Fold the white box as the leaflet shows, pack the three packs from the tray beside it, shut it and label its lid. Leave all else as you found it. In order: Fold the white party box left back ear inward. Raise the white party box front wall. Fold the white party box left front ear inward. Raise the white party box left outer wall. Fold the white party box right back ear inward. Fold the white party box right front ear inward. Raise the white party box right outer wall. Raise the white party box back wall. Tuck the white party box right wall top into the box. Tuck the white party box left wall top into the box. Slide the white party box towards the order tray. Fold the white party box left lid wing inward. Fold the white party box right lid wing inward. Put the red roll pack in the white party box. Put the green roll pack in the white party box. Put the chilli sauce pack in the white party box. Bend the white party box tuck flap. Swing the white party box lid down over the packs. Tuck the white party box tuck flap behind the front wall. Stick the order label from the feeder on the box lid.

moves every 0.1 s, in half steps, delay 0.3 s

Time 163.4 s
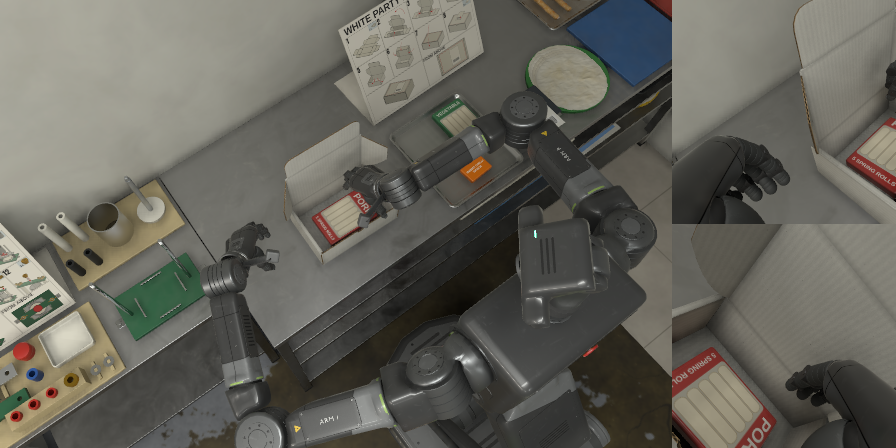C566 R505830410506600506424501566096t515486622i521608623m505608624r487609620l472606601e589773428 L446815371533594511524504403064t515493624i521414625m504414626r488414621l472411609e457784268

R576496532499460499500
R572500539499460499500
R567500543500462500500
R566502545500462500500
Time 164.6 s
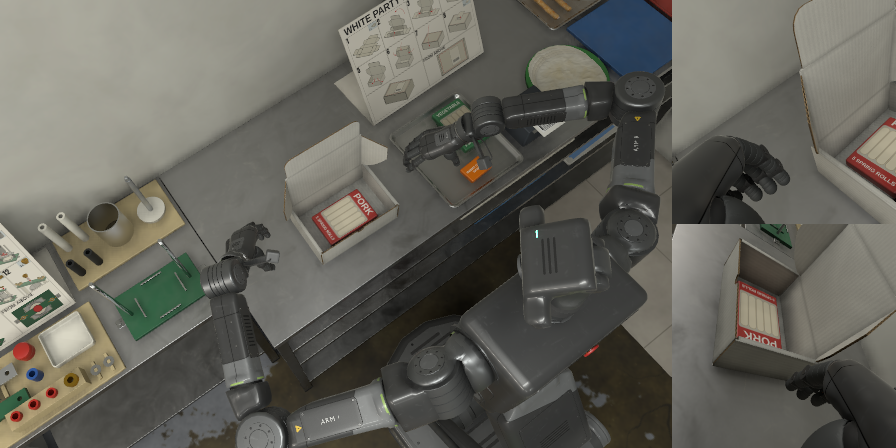C566 R549830438499600507401500485096t515486622i521608623m505608624r487609620l472606601e648767433 L446815371532594512524504403064t515493624i521414625m504414626r488414621l472411609e457784268

R554508598501466501500
R552508600503466500500e473512507
R552510600503464500500e453512512
R551518593501466499500e442516512
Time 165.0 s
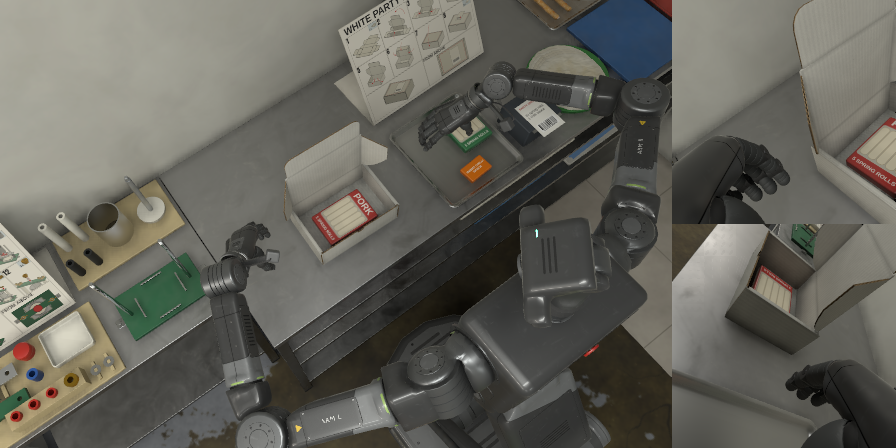C566 R558832456497600507406500465096t515486622i521608623m505608624r487609620l472606601e650770432 L446815371532594511524504403064t515493624i521414625m504414626r488414621l472411609e457784268

R547546571500478500500e446530508
R539568546501490499500e462534501
R527552522
R513520507
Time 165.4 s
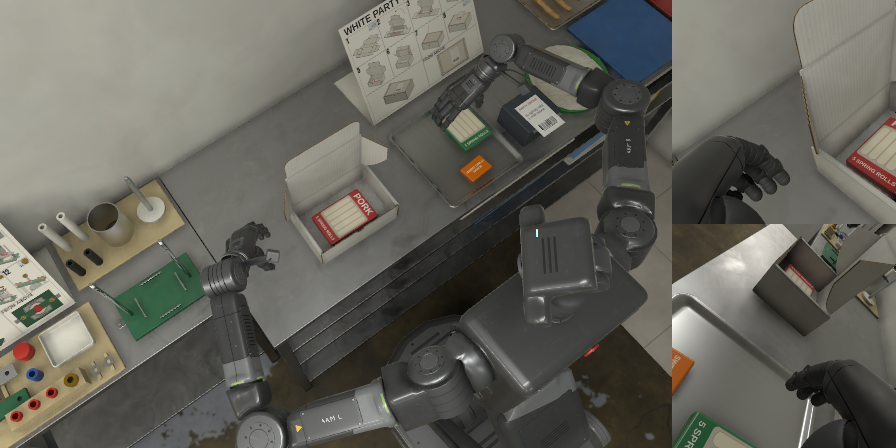C566 R569838477495600506418500443096t515486622i521608623m505608624r487609620l472606601e639775435 L446815371532594511524503403064t515493624i521414625m504414626r488414621l472411609e457784268

hold
hold
hold
hold
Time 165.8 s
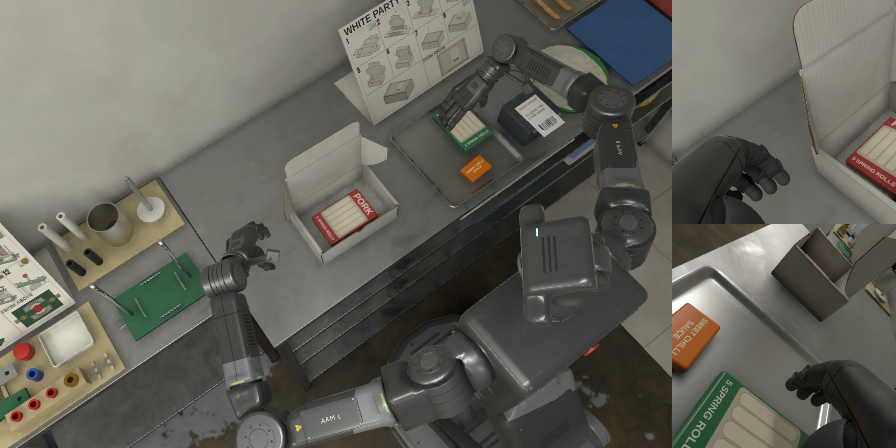C566 R573845480496600507419500442096t515486622i521608623m505608624r487609620l472606601e637778434 L446815371532594511524504403064t515493624i521414625m504414626r488414621l472411609e457783268

R500524500t500498499i500501500m499502500r500501499l500501499
R501546499
R501548499i500501499
R501534499r500501500
R501516499501500501500
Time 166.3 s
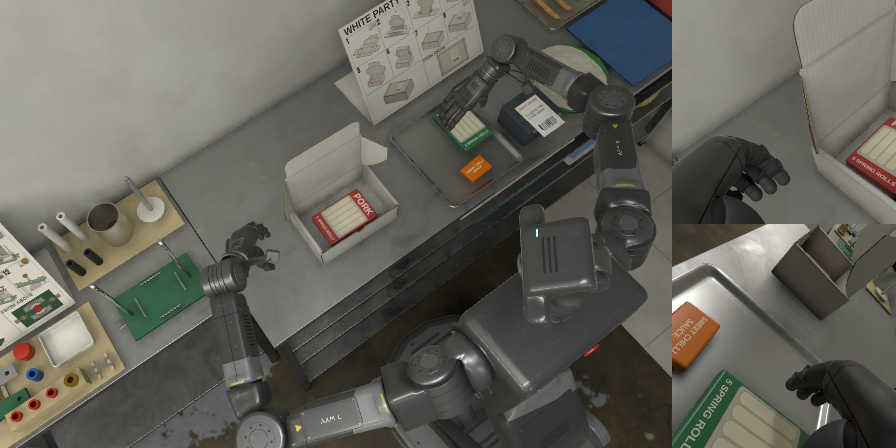C566 R573848480496600507418501442096t515485622i521609623m504609624r487610620l472607601e635781434 L446815371532594511524504403064t515493624i521414625m504414626r488414621l472411609e457784268

R501504499
hold
hold
Rt502512503i500498501m500494501r500495502
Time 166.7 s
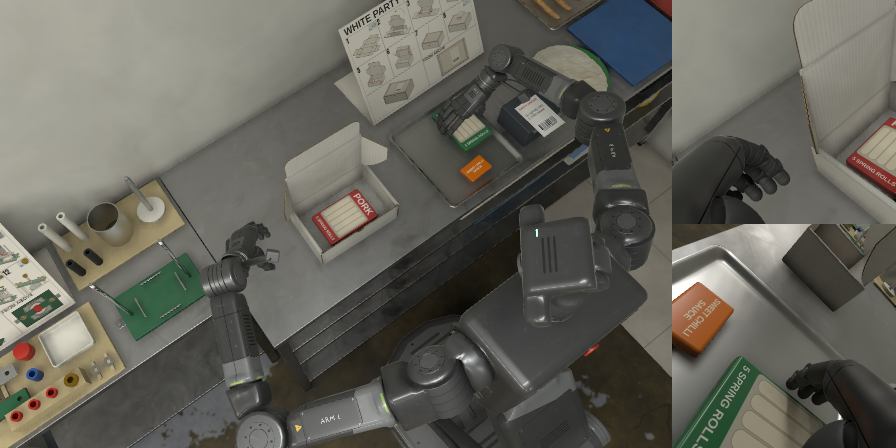C566 R573854480495600507418501442096t515484621i521609622m504610624r487611619l472607600e634783434 L446815371532594511524504403064t515493624i521414625m504414626r488414621l472411609e457783268

Rt501510503
Rt500510503i500498501m500494501r500494502
Rt500510502i500498501
Rt499510502i500498501m501495501
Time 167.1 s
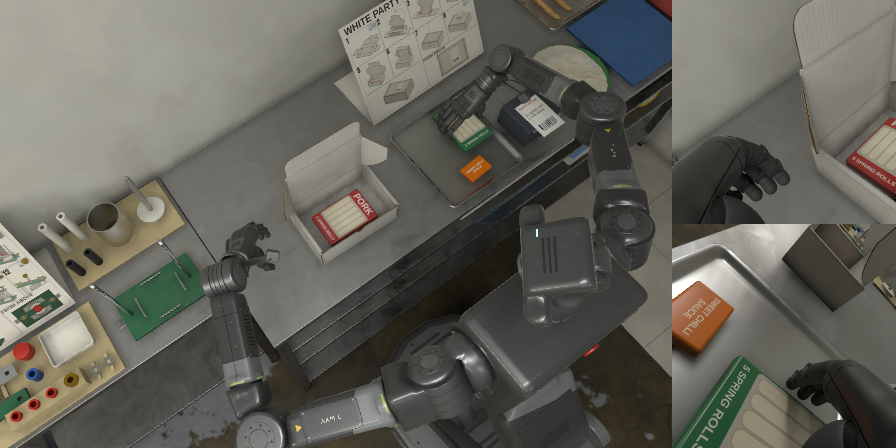C566 R573854480495600508418501442096t516490623i521609622m504607624r487608620l472607600e634783434 L446815371532594511524504403064t515493624i521414625m504414626r488414621l472411609e457783268

Rt498510502i500498501m501494501r500498500
Rt497511502i500498501m501494501r501498500
Rt497512502r501497500
Ri500498501r501496501
Rt498511502r501495501
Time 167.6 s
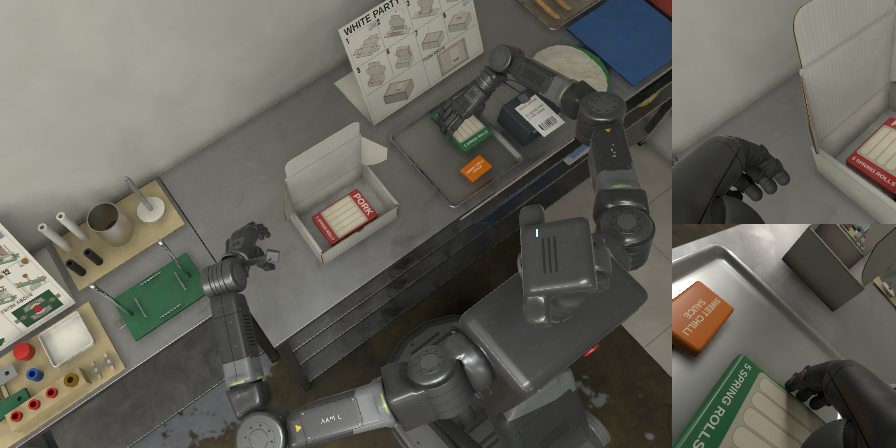C566 R573854480495600508418501442096t516494624i521607623m504606625r487605621l472607600e634783434 L446815371532594511524504403064t515493624i521414625m504414626r488414621l472411609e457784268

hold
hold
R501478499
R500454494500502500500
R498440472500512500500e555462499
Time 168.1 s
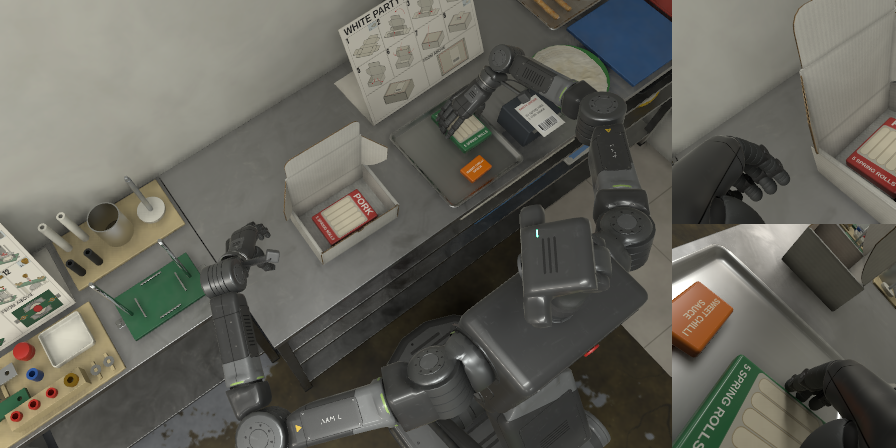C566 R573854480496600508418501442096t516495625i521607624m504606625r488604621l472607600e634783434 L446815371532594511524504403064t515493624i521414625m504414626r488414621l472411609e457784268

R497444442500522500500
R493446415499530501500
R489444399499538501500i500496502r498504499
R482448392499540501500r497505499
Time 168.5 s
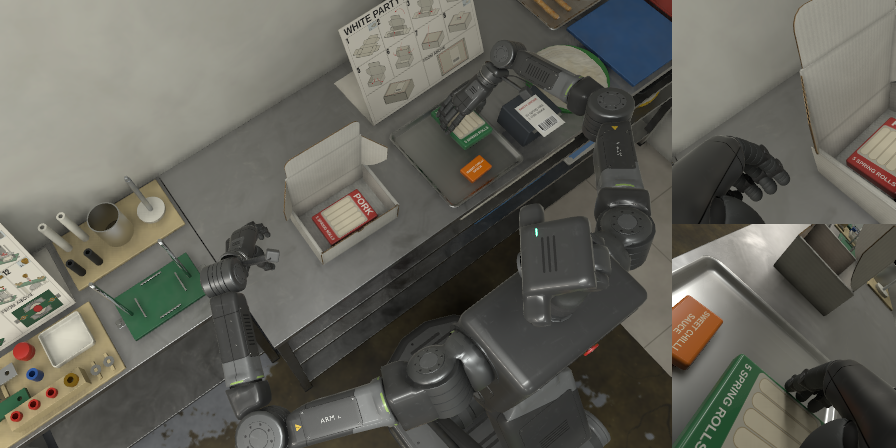C566 R572846477497600508415501447096t515495625i521607624m504606625r488601622l472607600e644777433 L446815371533594511524503403064t515493624i521414625m504414626r488414621l472411609e457784268

R472452391499542501500i499495502r497505499
R453464400499540501500r499502500e523468492
R435474410499540501500r501499500e490476507
R419482417499542501500i500495502r502498500e460486519
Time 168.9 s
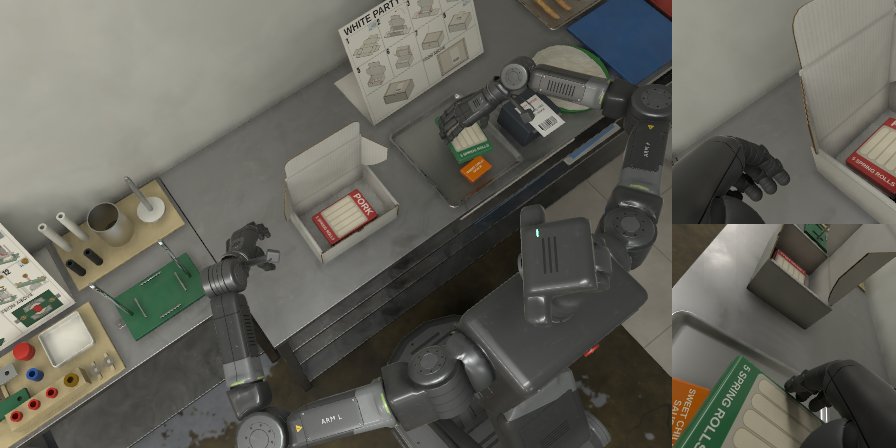C566 R569836457498600509404501471096t514495625i521606624m504606625r486605621l472607600e660770428 L447815371532594511524504403064t515493624i521414625m504414626r488414621l472411609e457784268

R413488422499542501500e436496526
R408490425499542501500e413498531
R411492428499542501500e399512528
R411490425500542500500e388516525
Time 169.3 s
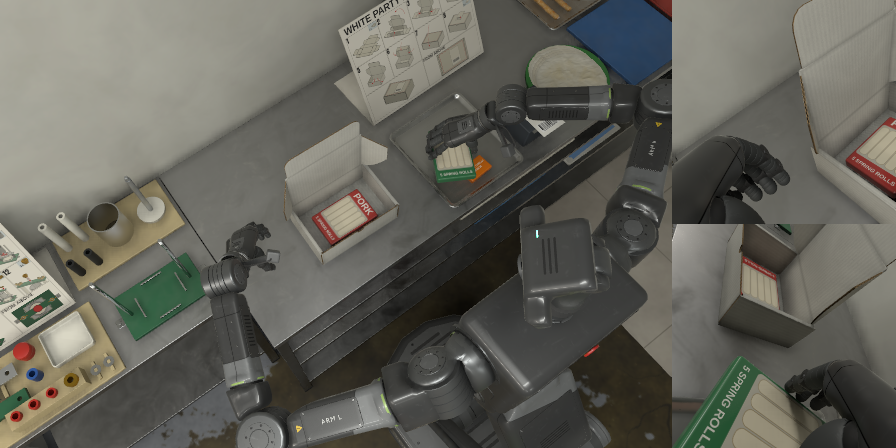C566 R556831439501600509400501499096t514495625i521606624m504606625r487604621l472607600e653767431 L446815371532594511524504403064t515493624i521414625m504414626r488414621l472411609e457783268

R411488425500544500500e368516516
R409492432500544500500e363516508
R406492441500542503500e357514494
R403498458500542503500e359512481
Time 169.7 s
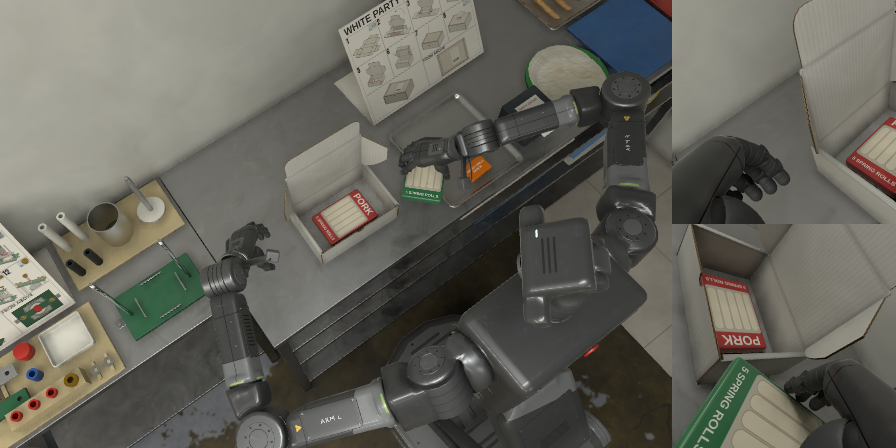C566 R539830426503600508403501524096t514495625i521605624m504606625r488604621l472607600e637768435 L446815371532594511524504403064t515493624i521414625m504414626r488414621l472411609e457784268

R400502472500542500500
R400504483500540500500
R398504484500540500500
R397504486501542501500
